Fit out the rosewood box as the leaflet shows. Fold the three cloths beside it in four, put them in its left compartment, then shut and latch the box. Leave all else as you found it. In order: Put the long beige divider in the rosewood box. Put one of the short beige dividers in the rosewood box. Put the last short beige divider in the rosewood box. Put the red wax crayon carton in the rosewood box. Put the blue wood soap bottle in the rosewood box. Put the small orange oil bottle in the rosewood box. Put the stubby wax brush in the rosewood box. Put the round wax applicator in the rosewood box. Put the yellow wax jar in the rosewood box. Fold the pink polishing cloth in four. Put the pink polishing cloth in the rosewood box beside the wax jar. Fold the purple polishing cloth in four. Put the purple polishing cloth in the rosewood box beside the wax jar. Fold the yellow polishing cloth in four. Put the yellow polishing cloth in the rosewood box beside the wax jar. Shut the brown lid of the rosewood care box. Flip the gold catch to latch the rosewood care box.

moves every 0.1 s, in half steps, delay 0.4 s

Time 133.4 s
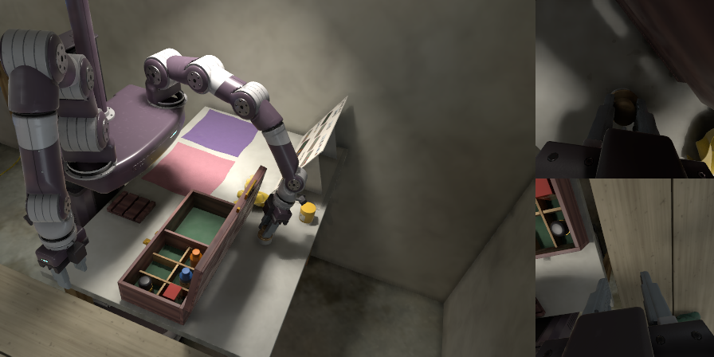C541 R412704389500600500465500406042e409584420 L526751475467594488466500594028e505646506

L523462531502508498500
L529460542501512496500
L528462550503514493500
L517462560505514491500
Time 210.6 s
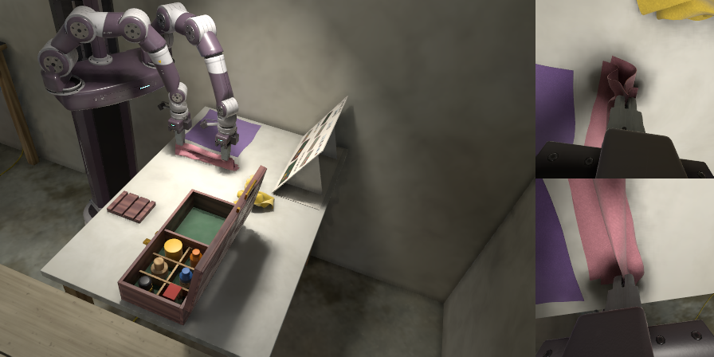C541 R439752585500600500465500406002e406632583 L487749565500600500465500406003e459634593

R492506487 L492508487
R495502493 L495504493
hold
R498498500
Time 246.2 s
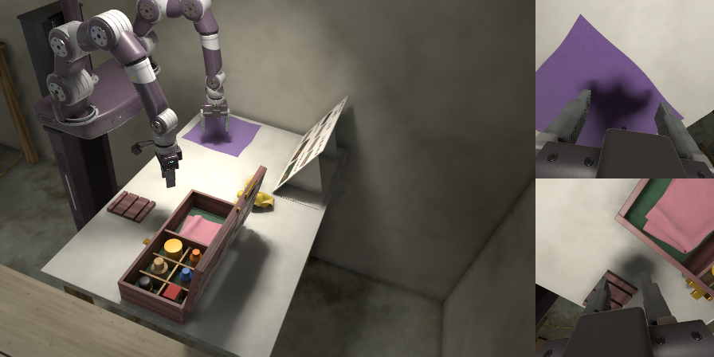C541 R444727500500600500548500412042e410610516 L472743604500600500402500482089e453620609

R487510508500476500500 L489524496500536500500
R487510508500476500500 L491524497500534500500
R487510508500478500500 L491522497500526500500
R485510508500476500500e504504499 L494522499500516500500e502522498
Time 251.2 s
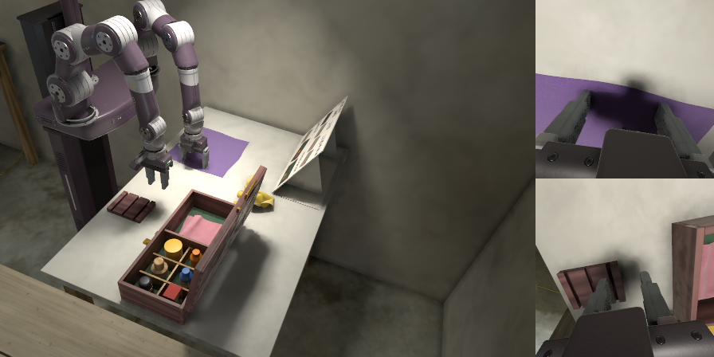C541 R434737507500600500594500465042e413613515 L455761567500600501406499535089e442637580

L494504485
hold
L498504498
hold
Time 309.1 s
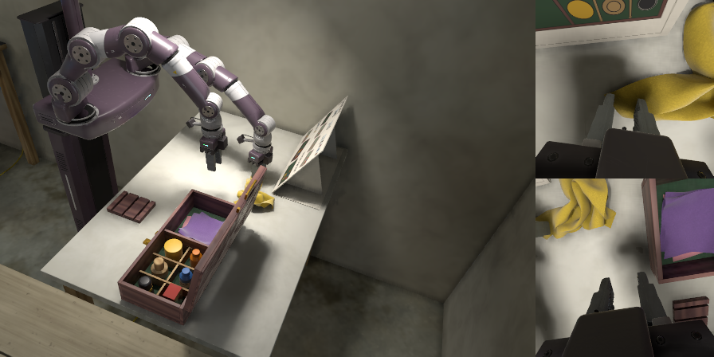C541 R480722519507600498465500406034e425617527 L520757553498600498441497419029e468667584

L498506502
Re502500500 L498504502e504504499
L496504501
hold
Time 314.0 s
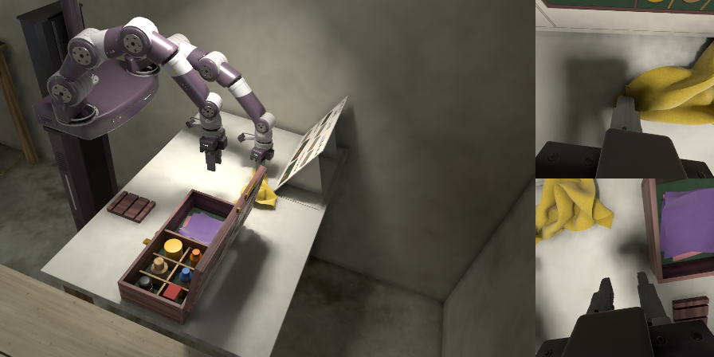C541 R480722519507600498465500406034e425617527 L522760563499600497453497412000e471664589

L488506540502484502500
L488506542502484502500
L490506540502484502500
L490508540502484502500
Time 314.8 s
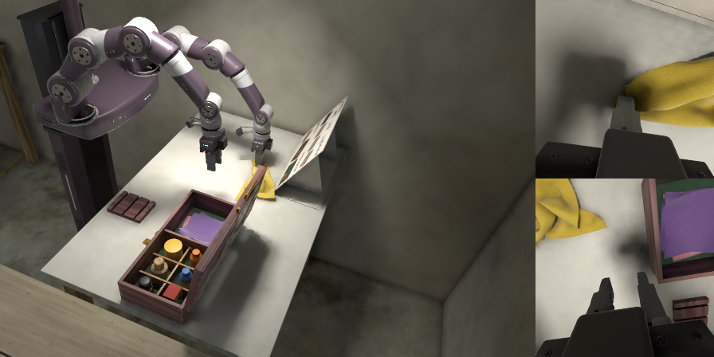C541 R480722519507600498465500406034e425617527 L521760578500600498474498403000e473656596

hold
hold
hold
R502502502500494500492
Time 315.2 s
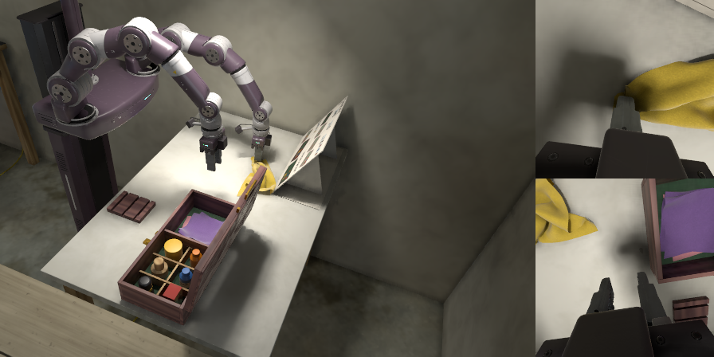C541 R480722519507600498465500406034e425617527 L520760584501600499482499402000e473654599

R507506505498486500500
R511512508498476502492
R514516510498468502500
R516518512498466500492
R516518512498464500500
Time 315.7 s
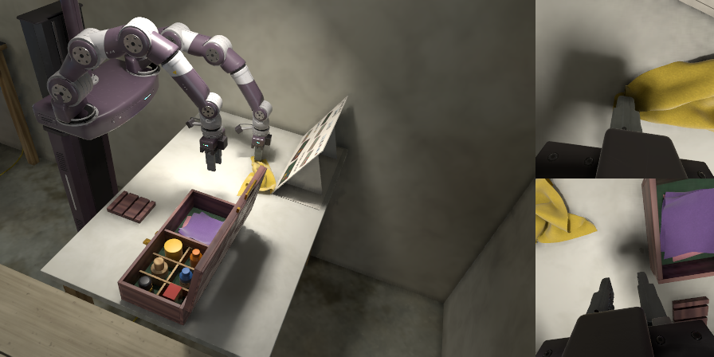C541 R480722519507600498467500406027e425618527 L520760584501600499482499402000e473654599

R516518512498464500496
R516518512498464500500
R516518512498466500497
R516518512498466500500
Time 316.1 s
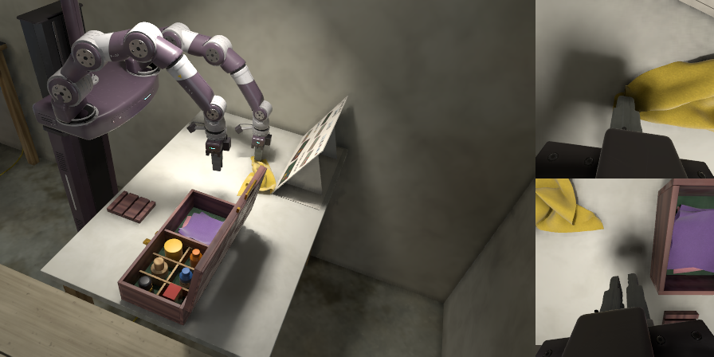C541 R483725520506600498487499401011e428621528 L520760584501600499482499402000e473654599

R516516512498464500500
R516516512498464500500
R516518512498466500500
R516518512498466500500
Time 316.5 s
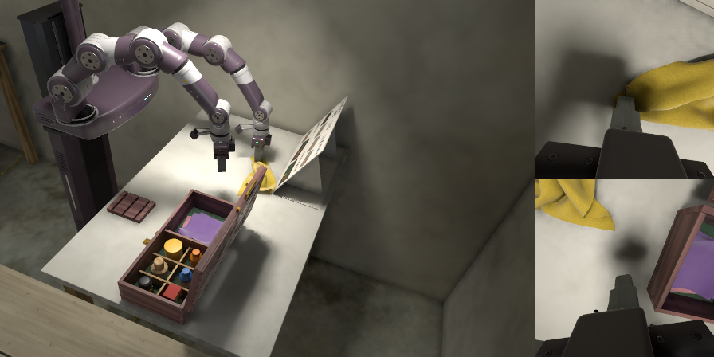C541 R487730523505600498513497401000e431626529 L520760584501600499482499402000e473654599

R516520510498464500500
R515520508498464500500
R517520506498464500500
R515522506498466500500
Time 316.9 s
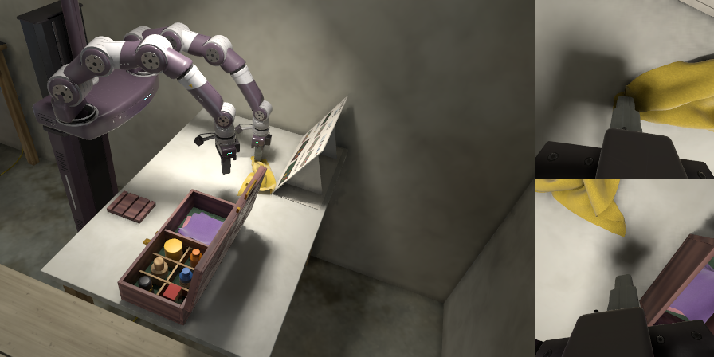C541 R490733525505600498537496407000e434631530 L520760584501600499482499402000e473654599

R515524506498466500500
R515522506498464498500
R515520506498464498500
R515522508498464498500
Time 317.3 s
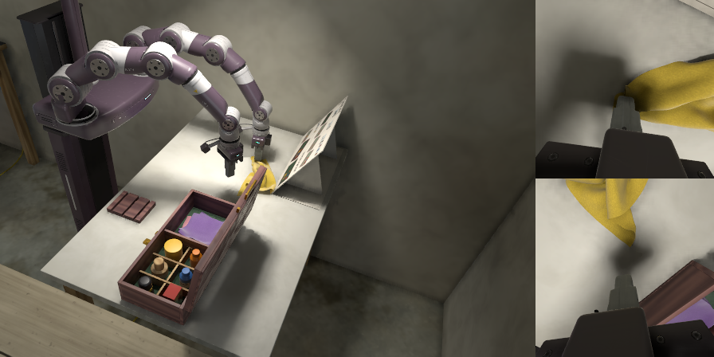C541 R494738527505600498560496420000e437636531 L520760584501600499482499402000e473654599

R515522508498466500500
R515522506498466500500
R513522504498468500500
R511524504498472500500
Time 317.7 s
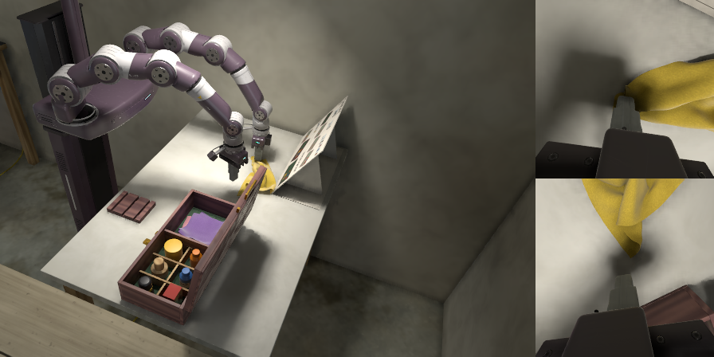C541 R497743528505600498579495438000e440642532 L520760584501600499482499402000e473654599

R509524505500480502500
R507524503500486502500
R504518501500492502500
R500512502
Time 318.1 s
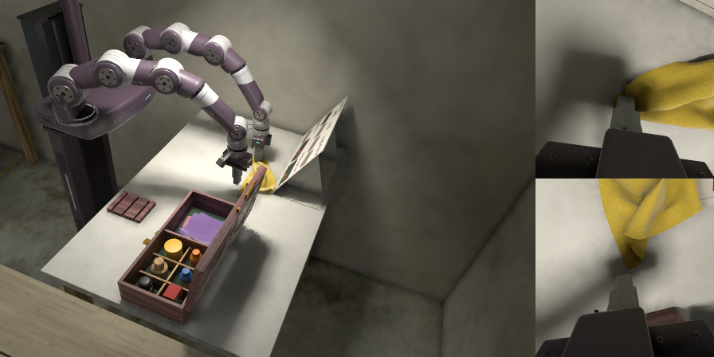C541 R500748529505600498591495460000e442649532 L520760584501600499482499402000e473654599

R500506502500498500500
hold
hold
hold
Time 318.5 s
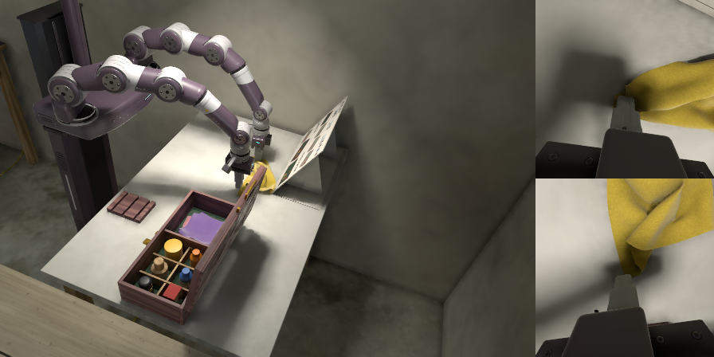C541 R502753530503600499596497471000e444655533 L520760584501600499482499402000e473653599

R498502498
R500508498
R500516498502500502500
R500518498
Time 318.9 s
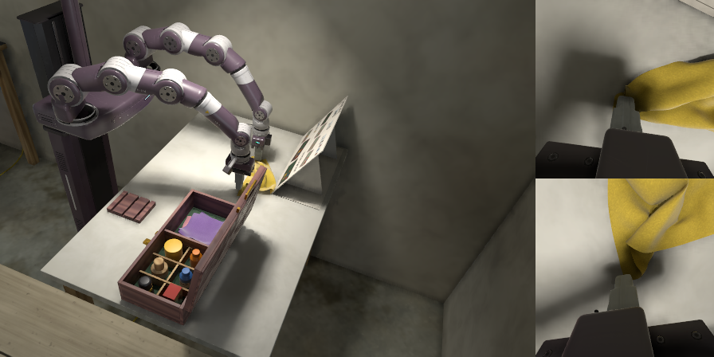C541 R502754530502600499596497472000e444657533 L520760584501600499482499402000e473654599

R498520498500500502500
R500518500500500502500
R500514500
R500510500
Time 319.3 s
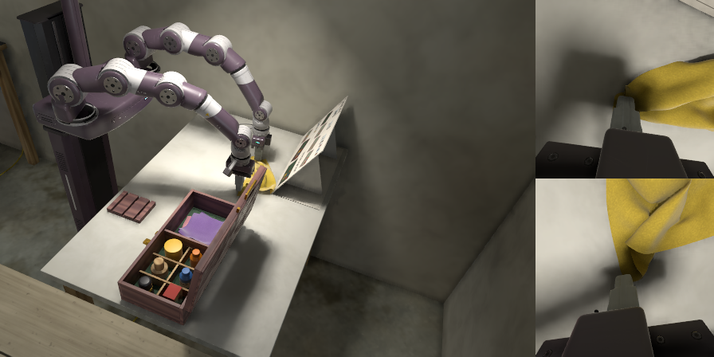C541 R502756529502600500596498472000e444659532 L520760584501600499482499402000e473654599

R498508500500500500500
R498510500
R498508500
R498506500
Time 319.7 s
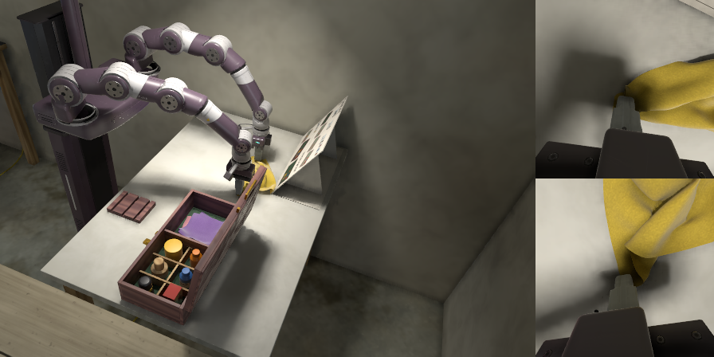C541 R503760529500600500596500472000e445664532 L520760584501600499482499402000e473653599

hold
hold
hold
hold
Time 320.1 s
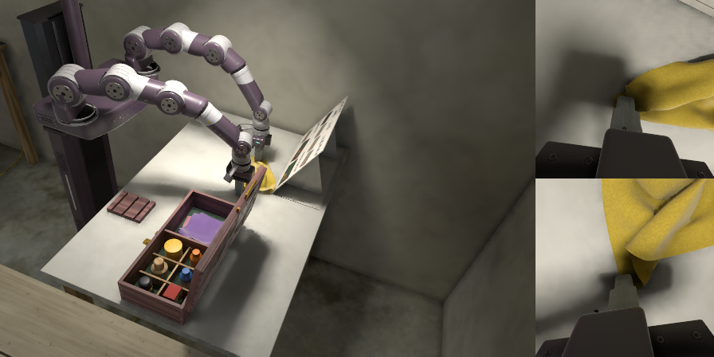C541 R503762529500600500596500472000e445666532 L520760584501600499482499402000e473654599

R498502502
R498504502
hold
R498506500
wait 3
R494506501500502500500
R490506501500504500500
R482506503500506500500
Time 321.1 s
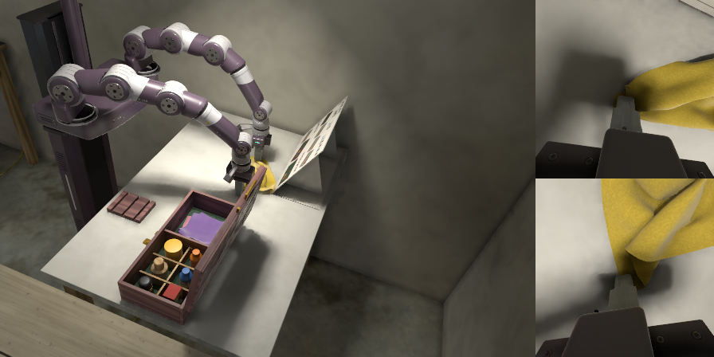C541 R503762529500600500596500472000e445666532 L520760584501600499482499402000e473654599

R472506504500510502500
R462506504500514502500
R456506505500516502500
R453506507500518502500
R451506507500520502500
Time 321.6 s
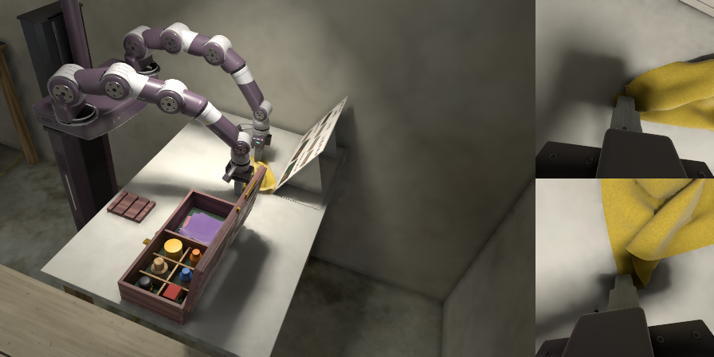C541 R501762529501600500595499469000e444664532 L520760584501600499482499402000e473654599

R451506507500522502500
R451506507500522502500
R453506507500520502500
R453506507500518502500
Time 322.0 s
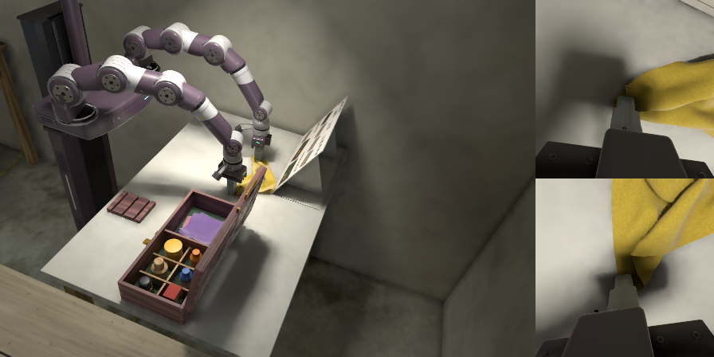C541 R494762530501600500591499459000e443657532 L520760584501600499482499402000e473654599

R455508511500518502500
R458508514502518502500
R458508516503518504500
R458508518501516504500
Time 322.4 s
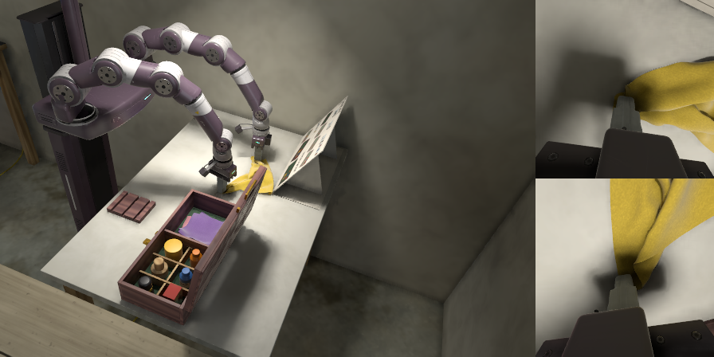C541 R485762532501600499584499446000e441650533 L520760584501600499482499402000e473654599

R459508520500516502500
R458508518500516502500
R458508518500516502500
R460508518500516502500
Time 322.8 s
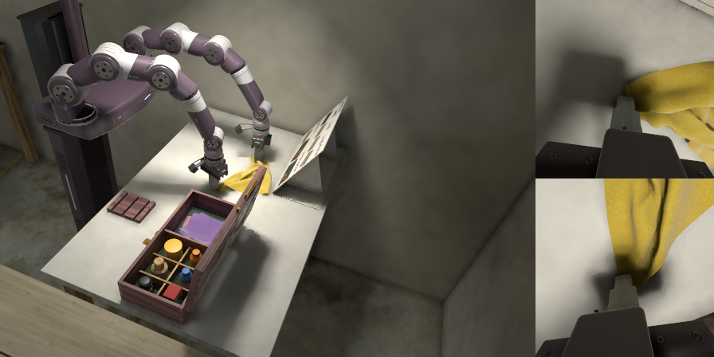C541 R478762534501600500576499435000e439646535 L520760584501600499482499402000e473654599

R460508518502516502500
R460508518502516502500
R466508515500514502500
R473508512500510502500
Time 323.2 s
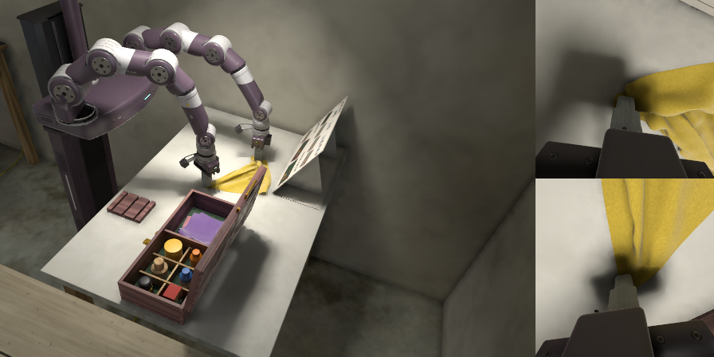C541 R470762538501600499568499427000e437643537 L520760584501600499482499402000e473654599

R483508507
hold
hold
hold
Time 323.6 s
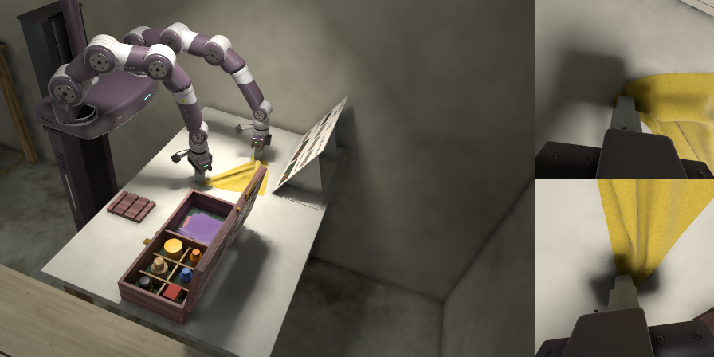C541 R464762541501600500560499420000e435641540 L520760584501600499482499402000e473654599

hold
L494500503
L494492503
L496482501500504502500
L496474499500510500500
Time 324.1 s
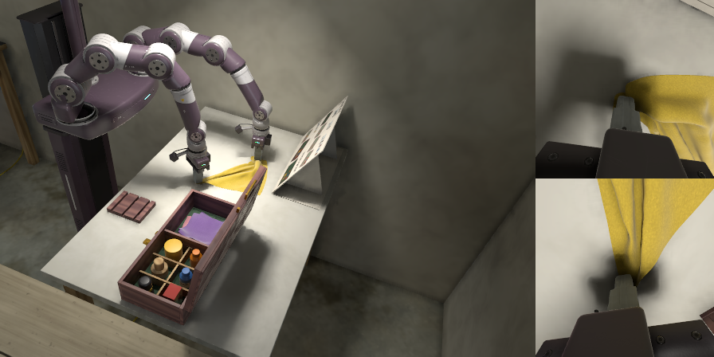C541 R463762542501600500558499419000e435640540 L520760584501600499482499402000e473654599

L495476497500520500500
L493484495502530500500
L491488493502534500500
L491488493500536500500
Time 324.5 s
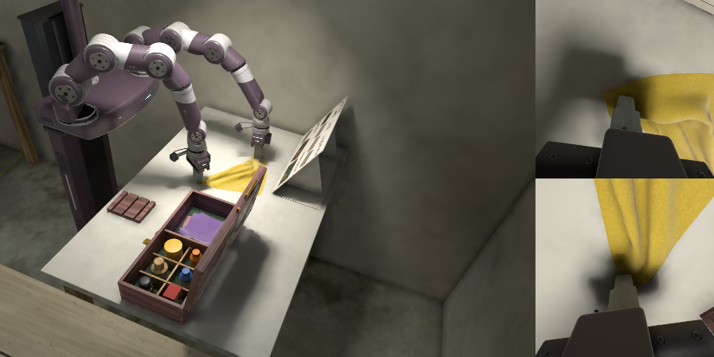C541 R463762542501600500558499419000e435640540 L519758584500600499480499402000e473652600

L491488493500536500500
L491488495500538500500
L491488495502538500500
L491488495502536500500
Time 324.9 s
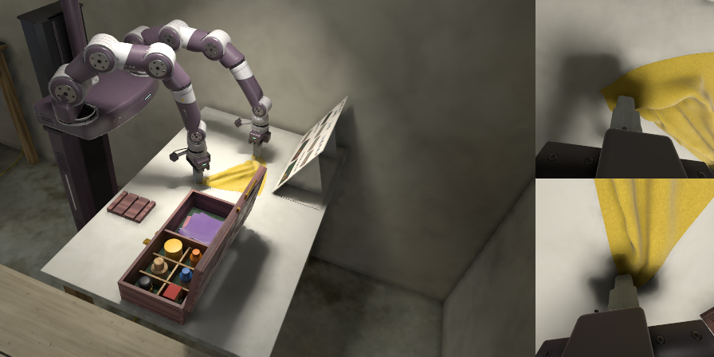C541 R463762542501600500558499419000e435640540 L518755583500600500460500408000e472649599

L491488493500536500500
L491488493500536500500
L493488495500536500500
L493488495502538500500
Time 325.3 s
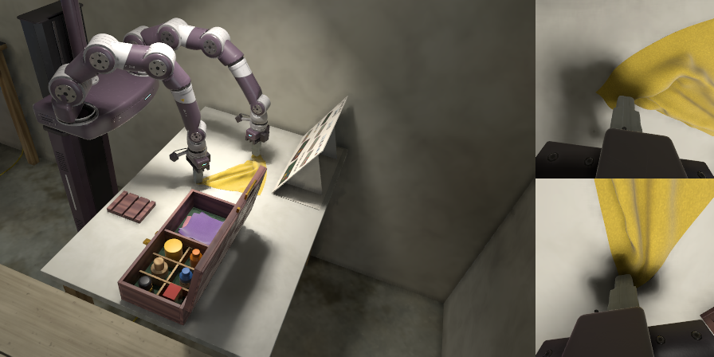C541 R462762542501600500558499419000e435640540 L517753582500600500436500423000e471646598

L491492495502538500500
L489496494500536500500
L491498493500536500500
L491498495500536500500
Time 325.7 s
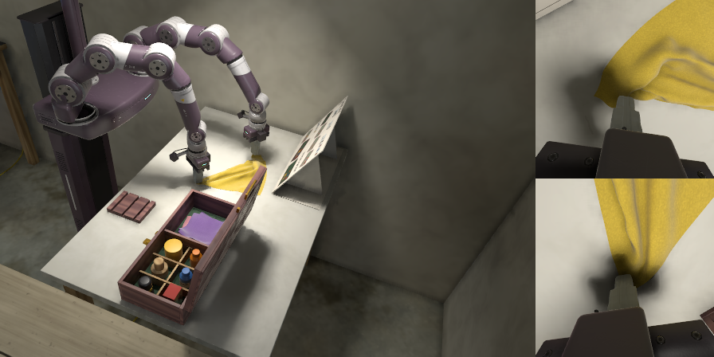C541 R463762542501600500558499419000e435640540 L515750581500600499418500442000e470644598

L491500495500536500500
L491500495500536500500
L491500493502536500500
L491500493502536500500
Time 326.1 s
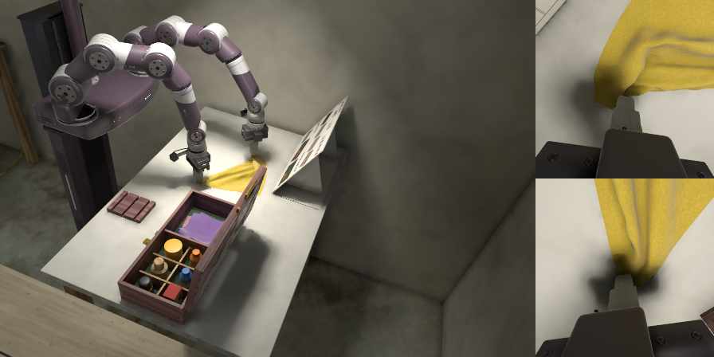C541 R463762542501600500558499419000e435640540 L514750580500600500406500466000e469642597

L491500495500538500500
L491498495500538500500
L491498495500536500500
L491500493500536500500
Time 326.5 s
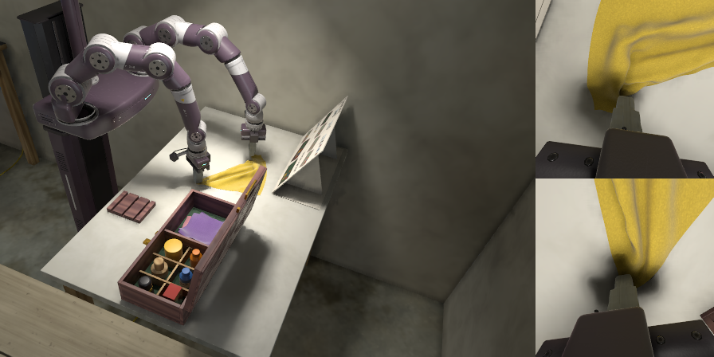C541 R463762542501600500558499419000e435640540 L512750579500600500400500492000e469642596

L491500493500536500500
L493500495500536500500
L493500495500536500500
L491500495500536500500
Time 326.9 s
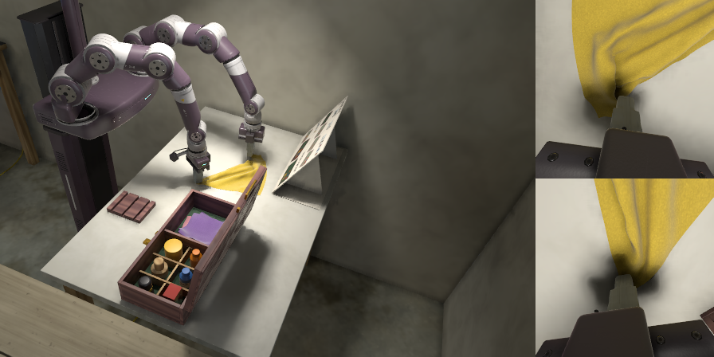C541 R463762542501600500558499419000e435640540 L511750578500600500402500519000e468641595

L491498493500536500500
L491498493502538500500
L491500495502538500500
L489500496500536500500
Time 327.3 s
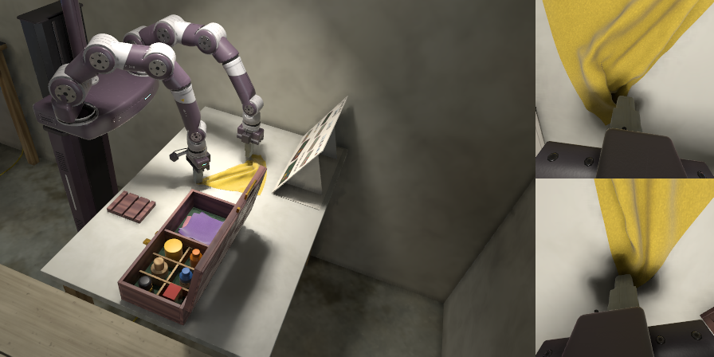C541 R463762542501600500558499419000e435640540 L509751577500600500410500545000e468641595

L491500495500536500500
L491500495500536500500
L491504495500536500500
L491506495500536500500
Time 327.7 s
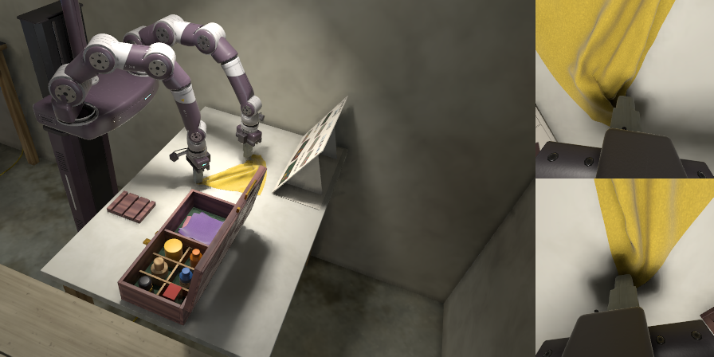C541 R463762542501600500558499419000e435640540 L508751576500600500426500567000e467641593

L493506497500530500500
L495506497500522500500
L496504499500512500500
hold
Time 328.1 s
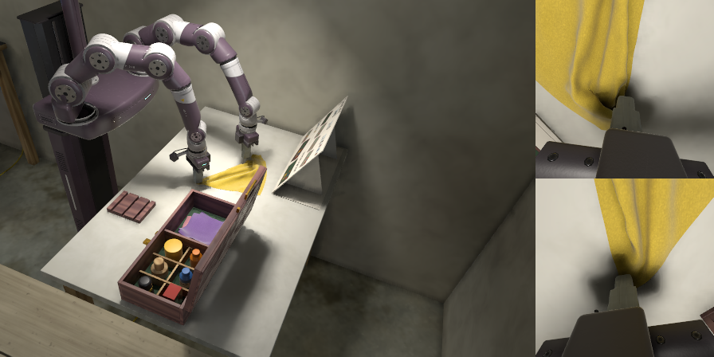C541 R463762542501600500558499419000e435640540 L506752575500600500446500584000e466641593

hold
hold
hold
hold
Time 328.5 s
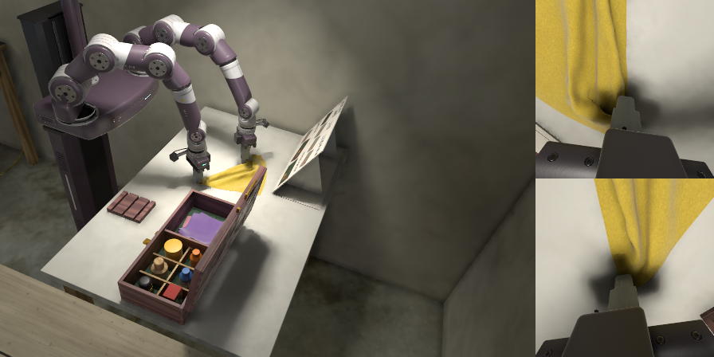C541 R463762542501600500558499419000e435640540 L506753574500600500458500591000e466642592

L498498498
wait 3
L491500495500496500500
L482502489500492500500
L471504484500486500500
L465504481500482500500
L463504479500482500500
L463506479500482500500
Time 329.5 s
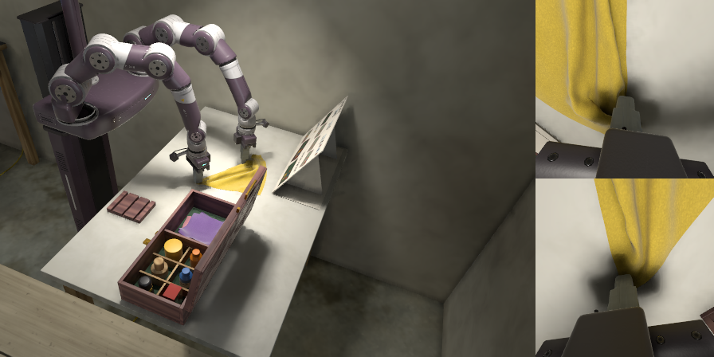C541 R463762542501600500558499419000e435640540 L505753574500600500457500590000e466642592

L469508482500488500500
L474508486500494500500
L476508489
L478508491
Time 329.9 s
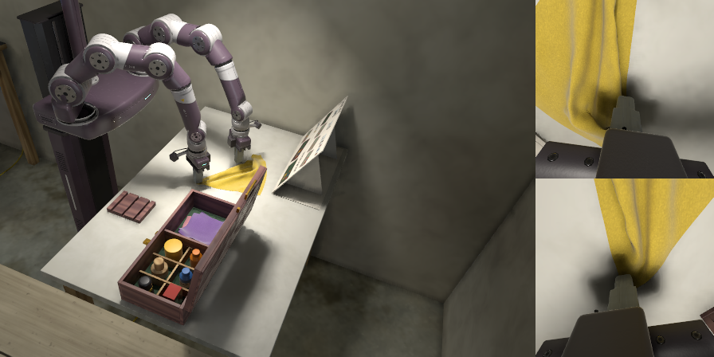C541 R462762542501600500558499419000e435640540 L499754570500600500447500585000e464640589

L483506492
L487506496
hold
L496500499
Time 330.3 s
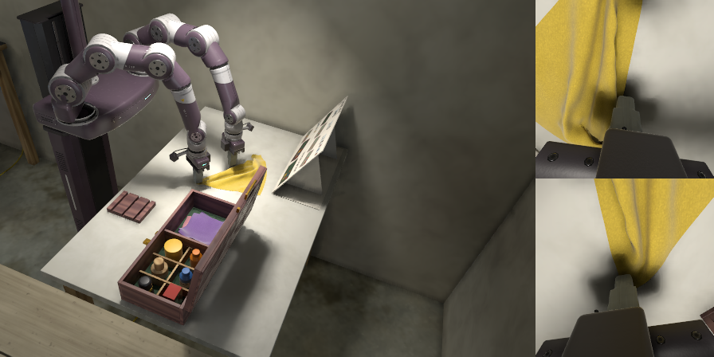C541 R463762542501600500558499419000e435640540 L493756567500600500442500581000e461640585

hold
hold
L502502502498496500500
L506504501498492500500
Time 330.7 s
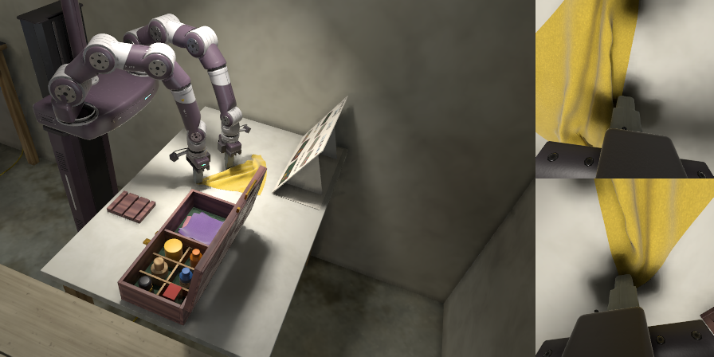C541 R463762542501600500558499419000e435640540 L491758566500600500442500581000e461641584

L509506503500490500500
L510506502500488500500
L506506501500490500500
L502508502
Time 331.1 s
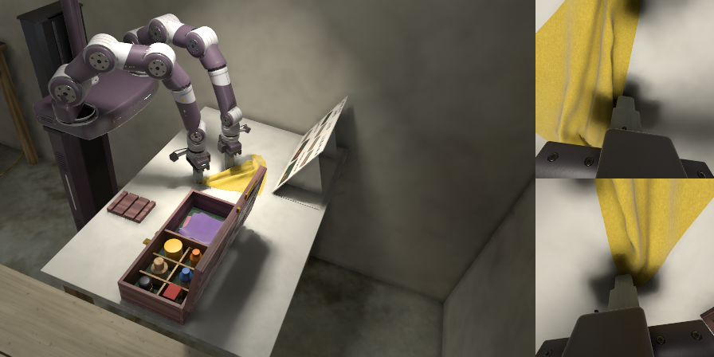C541 R463762542501600500558499419000e435640540 L491758566500600500441500580000e461641584

L500508500
L500506500
L498506500
L498506500
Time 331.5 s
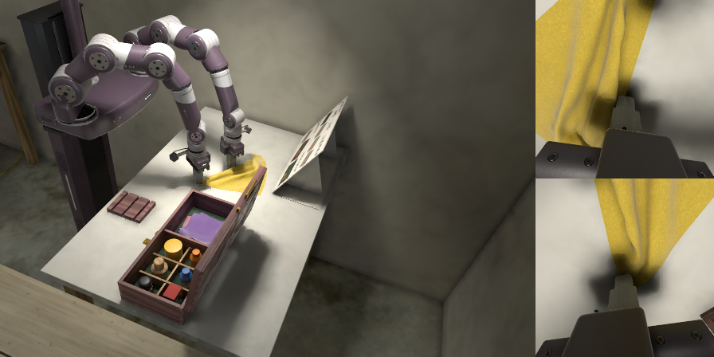C541 R463762542501600500558499419000e435640540 L493760566499600500435500576000e462643585

hold
hold
L496506503500498500500
L493506505500494500500
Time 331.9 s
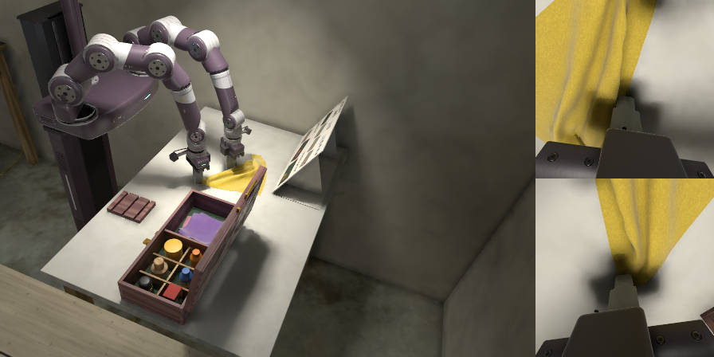C541 R462762542501600500558499419000e435640540 L493761566500600500435500576000e462644585

L489506510500492500500
L486506512502490500500
L482506515502486500500
L477506520500484502500
L475506522500480502500
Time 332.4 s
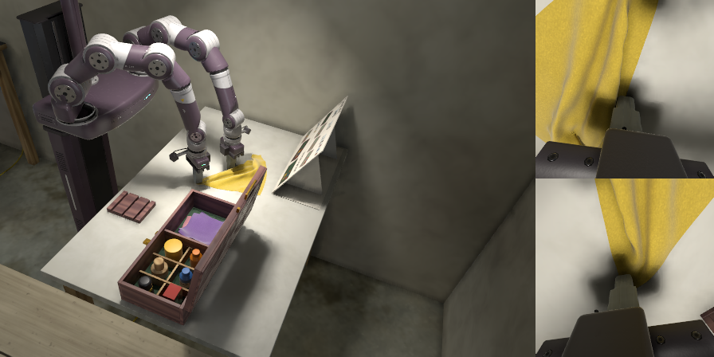C541 R462762542501600500558499419000e435640540 L493761566500600499433501574000e462644585

L471506525500478502500
L471506523502476502500
L469506523502476502500
L467506523500474502500
